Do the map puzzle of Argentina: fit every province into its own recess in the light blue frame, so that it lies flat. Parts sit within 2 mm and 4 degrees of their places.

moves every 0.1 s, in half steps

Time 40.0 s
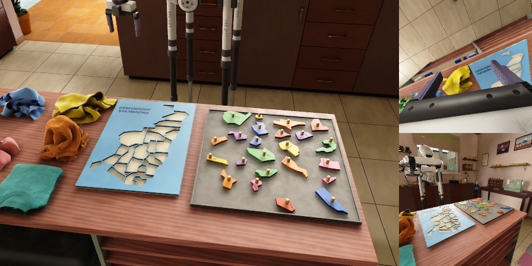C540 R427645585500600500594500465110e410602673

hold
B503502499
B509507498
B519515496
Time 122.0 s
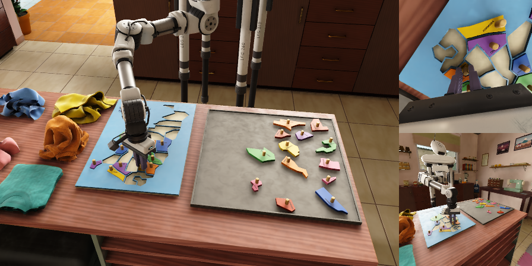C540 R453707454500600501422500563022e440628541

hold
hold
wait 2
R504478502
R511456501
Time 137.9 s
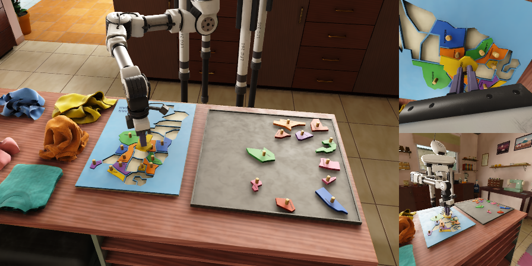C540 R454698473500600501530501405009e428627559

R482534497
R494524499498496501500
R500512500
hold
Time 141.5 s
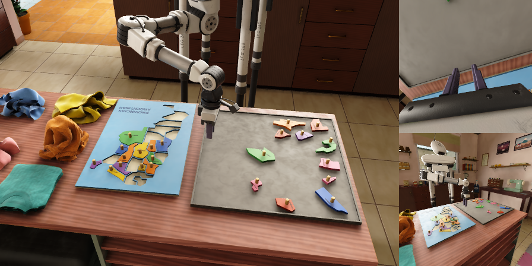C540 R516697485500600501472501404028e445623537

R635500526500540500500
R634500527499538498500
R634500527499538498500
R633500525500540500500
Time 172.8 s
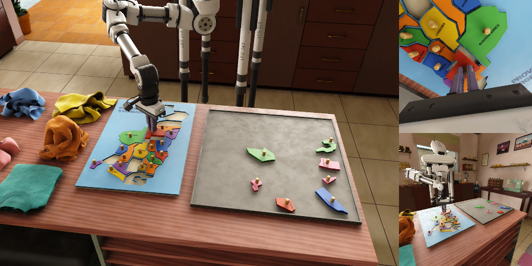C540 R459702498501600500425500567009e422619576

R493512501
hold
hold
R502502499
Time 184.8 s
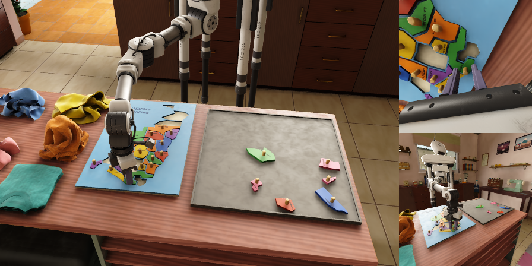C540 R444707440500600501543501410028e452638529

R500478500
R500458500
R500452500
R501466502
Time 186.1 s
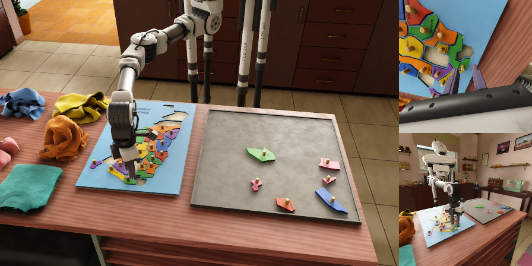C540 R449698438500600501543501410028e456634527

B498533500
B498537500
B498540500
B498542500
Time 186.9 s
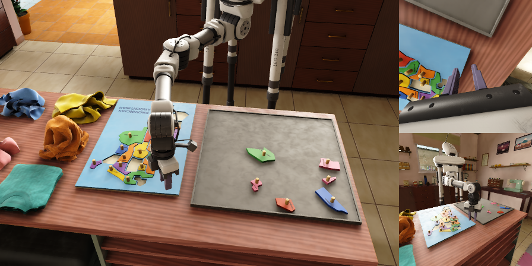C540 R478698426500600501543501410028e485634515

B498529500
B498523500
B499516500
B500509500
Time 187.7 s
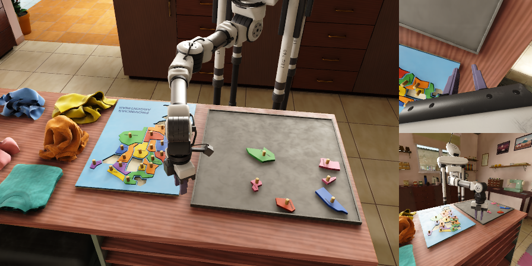C540 R488698422500600501543501410028e495634511

hold
R514498504500506500500
R532496507500514500500
R561496514500526500500
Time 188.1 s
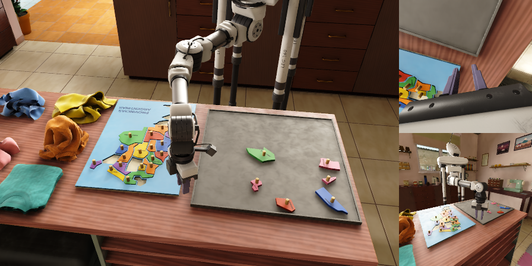C540 R491698423500600501539501408028e494633512

R586498520500540500500
R610500526500550500500
R625500529500556500500
R634500530499560498500
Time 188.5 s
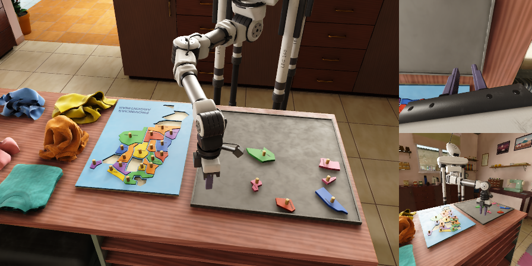C540 R512698427499600501507501400028e492631514

R632500531499560498500
R624500530502556499500
R613502526502552499500
R593506522502544499500
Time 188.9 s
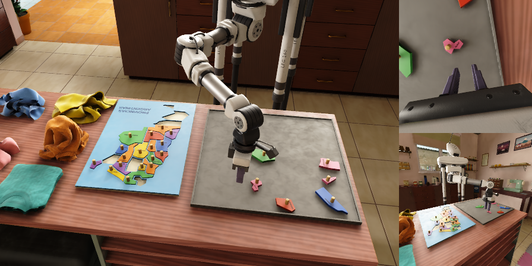C540 R538698433499600501468501405028e495628511

R574512517499534498500
R549514512499522498500
R529512507500514500500
R513506503
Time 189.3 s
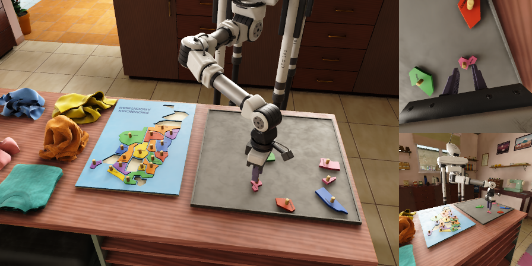C540 R549700436499600500451500413028e499629509

hold
hold
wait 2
R500514500
R500526500
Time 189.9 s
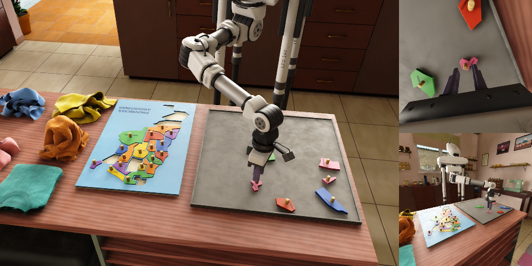C540 R549701436499600501451500413028e499629509

R500530500
R502524499499500498472
R502516499
R500508500
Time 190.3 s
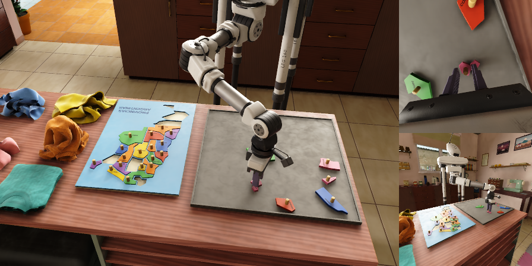C540 R550706435500600500451500413028e499632508

hold
hold
hold
hold
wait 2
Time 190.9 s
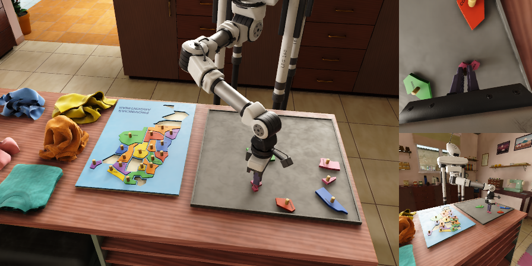C540 R550707435500600500451500413009e499632509

R493478501500504500500
R480456501500512500500
R456448500500528500500
R430458501502544499500
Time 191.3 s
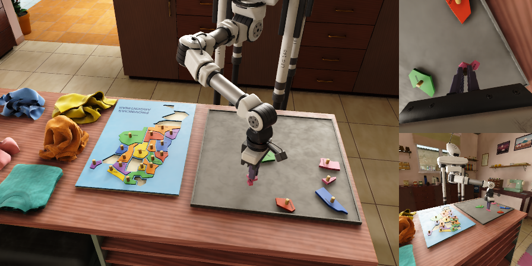C540 R544699436500600500439500420009e496628511

R403474502502560499500
R383488503500572500500
R373496504501578502500
R372500502501578502500
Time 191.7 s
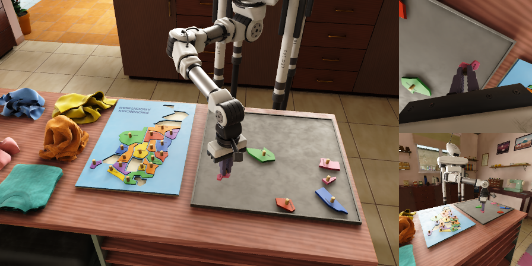C540 R520696436500600501408501460009e488626519

R373500504500578500500
R373500504500578500500
R372500502498580501500
R373502501500580503500
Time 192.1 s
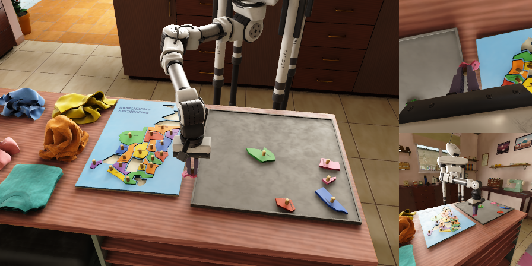C540 R494696437500600500401500516009e482626525

R375502502498578501500
R376500504500576500500
R380506503500572500500
R392514501500566503500
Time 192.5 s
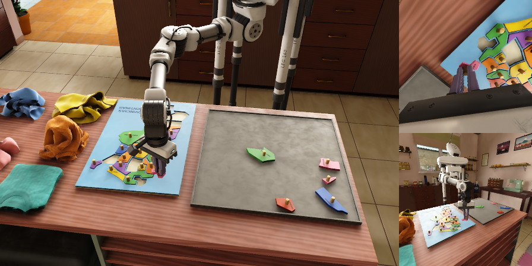C540 R469697438501600500423500564009e480628527

R412528500500556503500
R433538501498544501500
R454536501500528500500
R472526500500516500500
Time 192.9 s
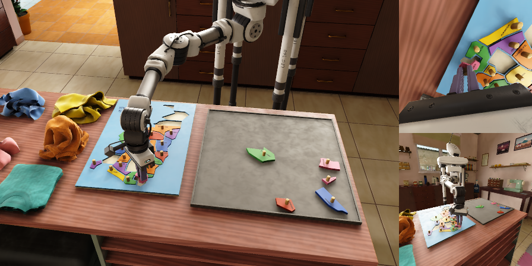C540 R456704438500600500444500583009e482633524

R489512499
R497504500498502501500
hold
hold
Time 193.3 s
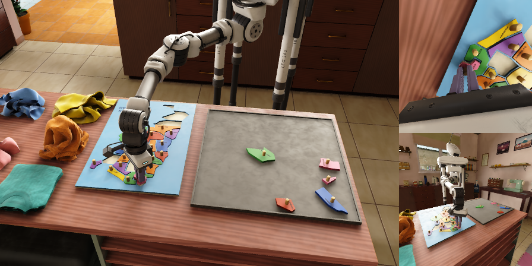C540 R455705438500600500446500584009e482634524

R500502500
R500506500
R500510500
R500510500
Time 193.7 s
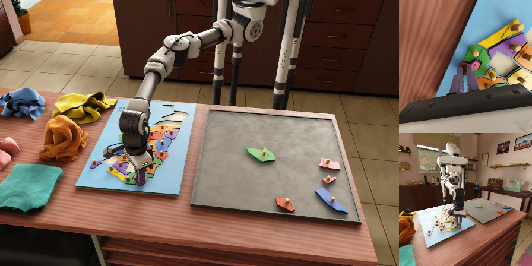C540 R455706438500600500445500584009e483635524

R500508500
hold
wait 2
R500502500
R500506500500500500519
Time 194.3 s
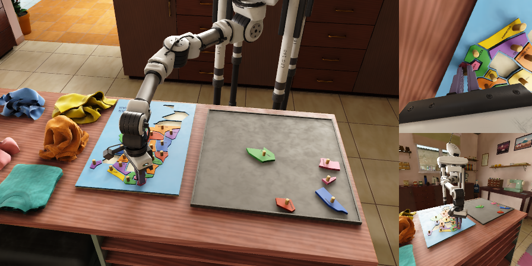C540 R455707438500600500445500584009e483635524

hold
hold
hold
hold
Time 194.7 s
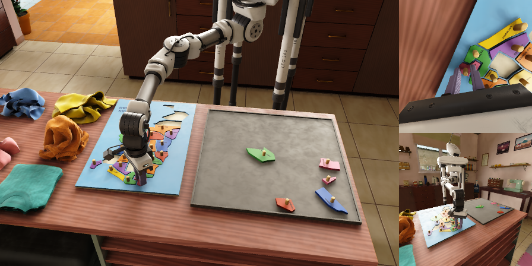C540 R455708438500600500445500584022e483636524

hold
hold
hold
R513478503
R529456507
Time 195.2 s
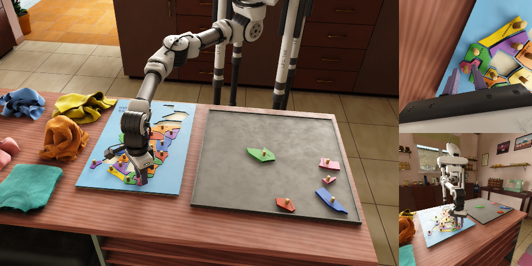C540 R457705439500600500445500584028e482635524

R557448515500498500500
R580458525502496499500
R602476530502494499500
R615490535502494499500
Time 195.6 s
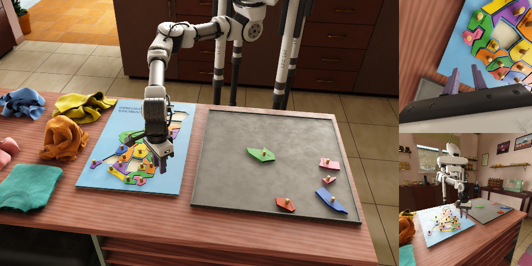C540 R474698444500600500443500582028e477626532

R623498536502494499500
R622500534500494500500
R622500534500494500500
R622500534502494499500
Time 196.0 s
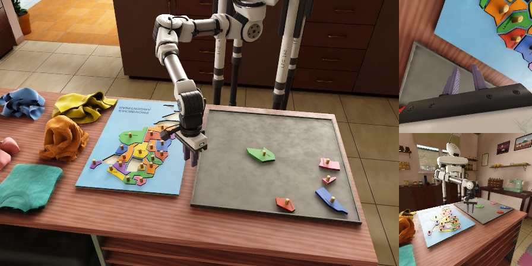C540 R498697451499600500440499580028e475621536

R623500536500494497500
R622502534500494497500
R620500536502494499500
R622500534502494499500
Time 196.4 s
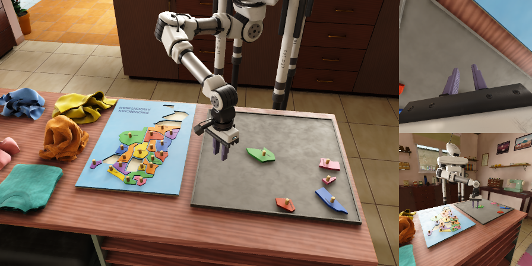C540 R523698458499600500436499577028e478618533

R622500534502494499500e523496468
R619500534502494499500e528500461
R612500532
R601502528500496500500
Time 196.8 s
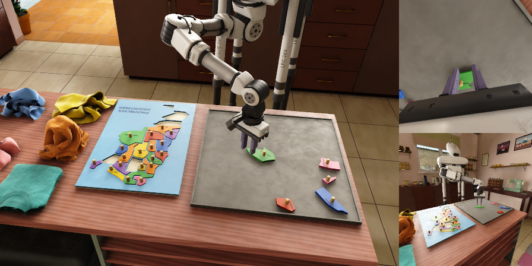C540 R547698464499600501434499575028e484617526

R583508525500496500500
R565512519500496500500
R544512513
R526510507
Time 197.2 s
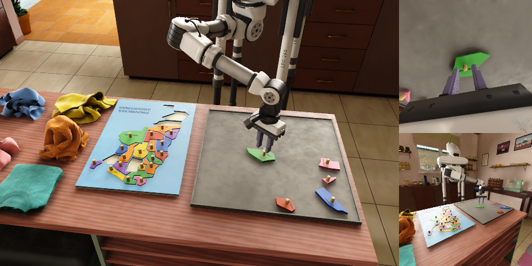C540 R559700468499600500432499573028e489617519

R511506504
hold
hold
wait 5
R499514498
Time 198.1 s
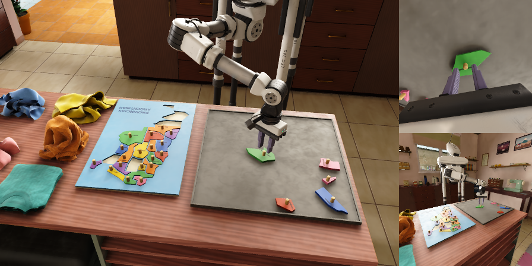C540 R560700468499600500432499573028e490617519

R499526498
R500530500
R500524500499500498472
R500516500
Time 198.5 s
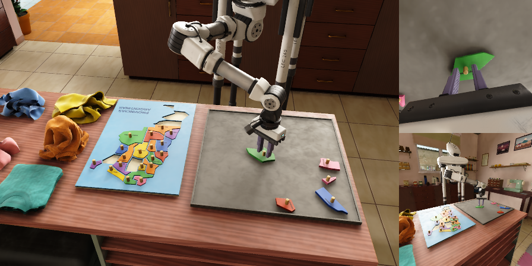C540 R560706468500600500432500573028e490620518

R500508500500500500500
hold
hold
hold
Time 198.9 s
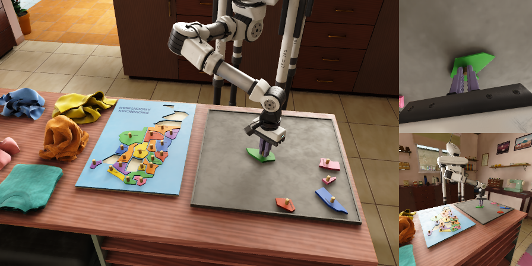C540 R560706468500600500432499573009e490620517

hold
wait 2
R494478505500498500500
R483456511500496500500
R463448528500490500500
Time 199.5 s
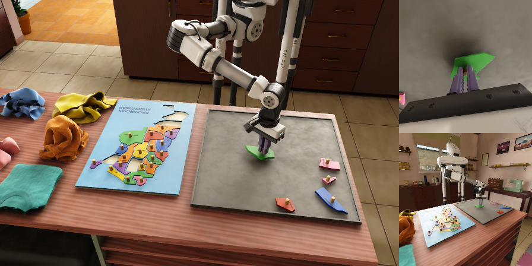C540 R559702469499600500431500573009e489618520

R443458544502484499500
R419474562502480499500
R403488575500476500500
R397498580500474500500
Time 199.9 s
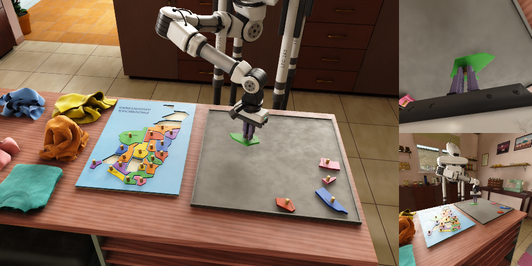C540 R546696478500600500424500564009e477613537

R397500580501472502500
R397502580501472502500e452498630
R396500581501474502500e461500638
R396500581502474499500
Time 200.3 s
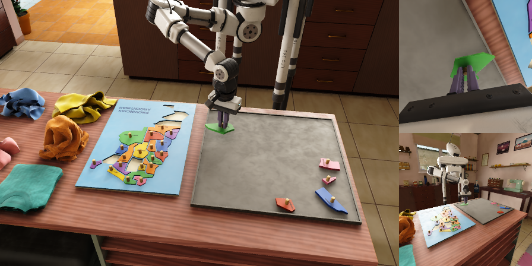C540 R522696497500600500411500546009e467612564

R394500580502472499500
R396500581501472502500
R397502580501474502500
R403506575501474502500
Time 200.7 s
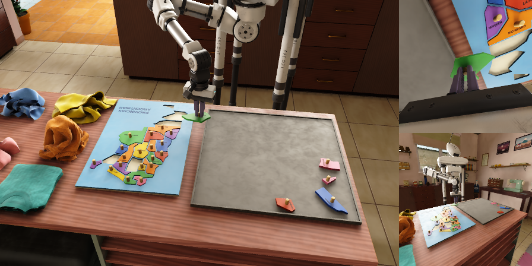C540 R501696514500600500404500529009e466612593

R411514565500476500500
R428526554500480500500
R443538544500486500500
R460536530501490502500
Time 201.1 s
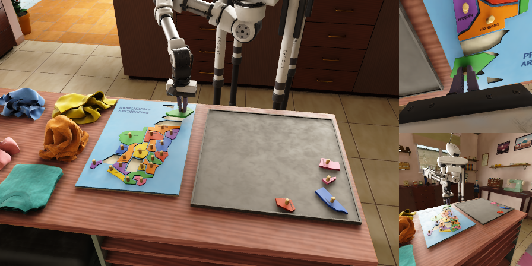C540 R487700525501600500401501516009e469614610

R476524518501494502500
R489512506
hold
hold
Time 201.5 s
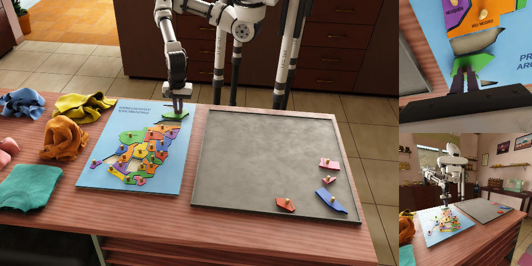C540 R482705528500600501401500512009e470616612

hold
R500502500
R500504500
R502508499
R502510499
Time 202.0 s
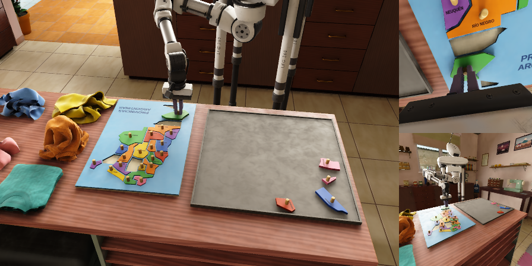C540 R482706528500600501401500512009e469616612

hold
hold
hold
R500504500
R500506500500500500519
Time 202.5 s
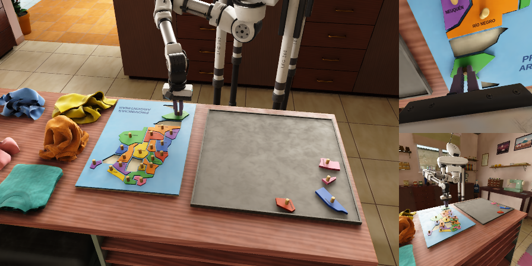C540 R482707528500600501401500512009e469617612

R500506500
hold
hold
hold
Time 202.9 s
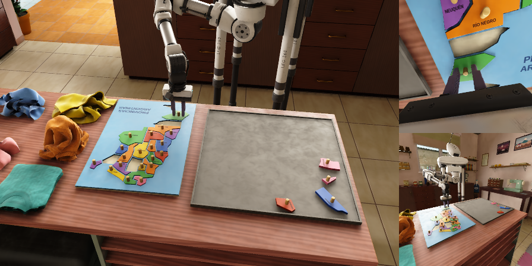C540 R482707528500600501401500512028e469617611

hold
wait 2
R500478497
R506456492
R519450476
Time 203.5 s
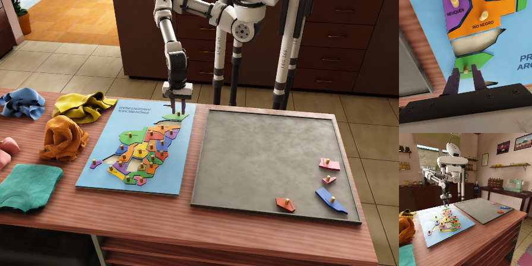C540 R483703527500600501401500512028e470615611

R536460455
R552476431
R566490414
R574498405
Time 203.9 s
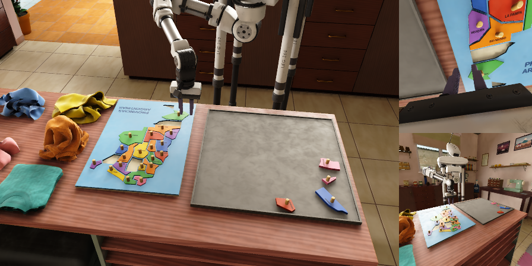C540 R493697515500600501401500512028e466612596

R576500401
R576500401
R578500399
R578500399e517518369
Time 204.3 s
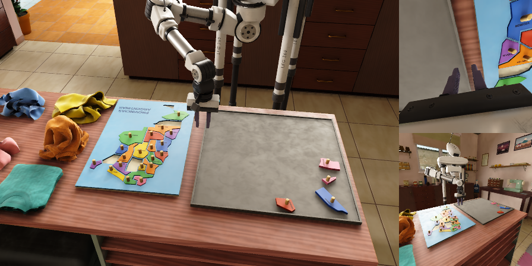C540 R508697494500600501401499512028e465614569

R578500399
R576500401
R576500401
R578500399
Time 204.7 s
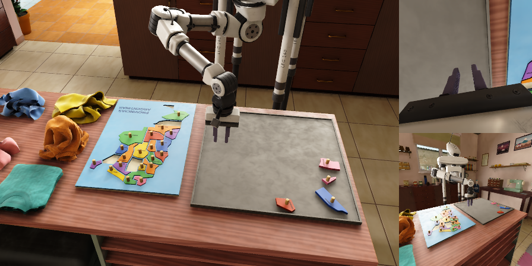C540 R522697476500600502401499512028e472617543

R578500399
R578500399
R576498401
R578498399
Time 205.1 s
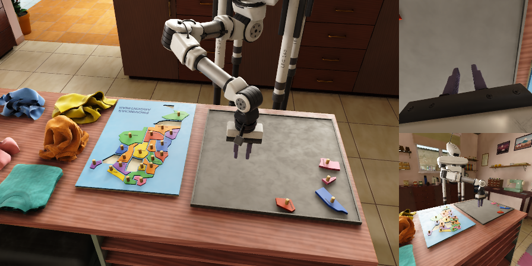C540 R538697455500600502401499512028e486621522

R576500398
R575500399
R573500400
R570500406
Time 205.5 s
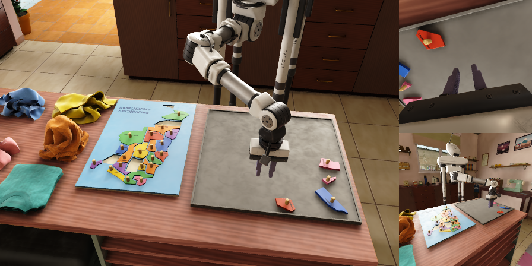C540 R554697435500600502401500512028e505625505

R564502414
R552508428497500500500
R539512444
R523514462
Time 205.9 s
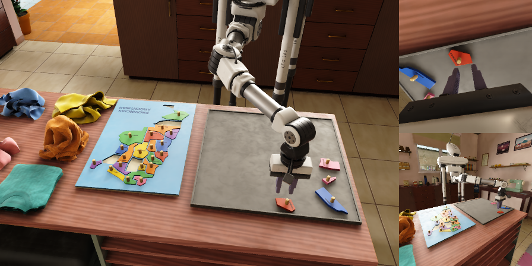C540 R567699417500600502401500512028e525630495

R515512477
R507506489
R502502496
hold
hold
